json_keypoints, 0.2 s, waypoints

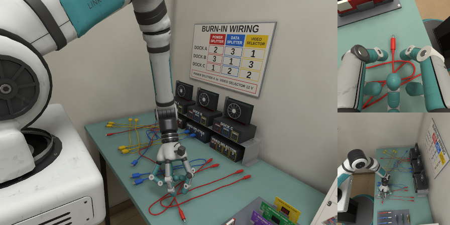R 432 62 854, -18 -54 -82, -35 81 -46, 31, tips 0 -29 146, 29 -9 147, 16 22 108, 8 -11 103, -26 -8 108. Base. Camera 111 -305 1305, 56 75 -36, 81 -58 6
{"arm": {"points": [453.2, 127.6, 952.2, 441.2, 41.6, 865.6, 423.1, 83.0, 841.9], "thumb": [0.0, -29.5, 146.2], "index": [28.9, -9.3, 146.9], "middle": [15.8, 22.2, 108.3], "ring": [8.0, -11.3, 103.3], "little": [-25.7, -8.1, 108.5]}, "base": [0.0, 0.0, 0.000]}

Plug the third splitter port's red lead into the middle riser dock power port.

{"arm": {"points": [453.2, 127.6, 952.2, 441.9, 39.8, 866.6, 422.4, 84.8, 840.9], "thumb": [0.0, -28.5, 145.6], "index": [28.5, -9.3, 146.6], "middle": [15.7, 22.1, 108.2], "ring": [12.5, -16.7, 93.7], "little": [-26.1, -8.6, 108.7]}}
